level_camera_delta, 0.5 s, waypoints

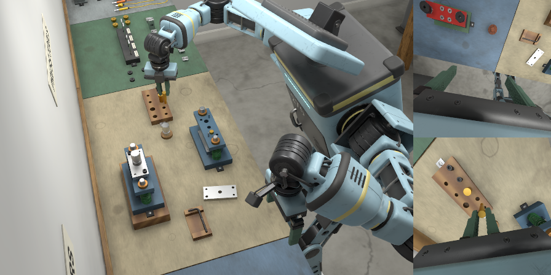R -201 1068 1279, 0 100 0, 99 0 -12, 17. L 137 856 568, 0 100 0, -30 0 95, 110. Base. Camera 2060, -3 72 70, 100 4 0

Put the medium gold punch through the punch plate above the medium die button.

R601426388501482500484 L500500500 B500500500
